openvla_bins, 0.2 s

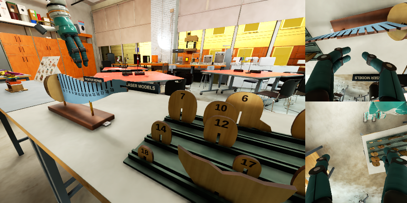R 368 -193 -253, 0 94 34, -75 -22 62, 126, tips 0 -75 146, 12 74 147, -12 74 147. L -285 -151 446, 18 90 39, -72 -14 68, 27, tips 0 23 145, 12 -21 147, -12 -21 146. Base. Head 41 20. Camera 1065, 0 -94 -34

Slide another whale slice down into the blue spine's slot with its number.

128 128 128 128 128 128 255 128 128 128 128 128 128 128 128 128 172 134 119 130 153 134 54 128 128 128 128 128 128 128 128 128 128 128 128 128 128
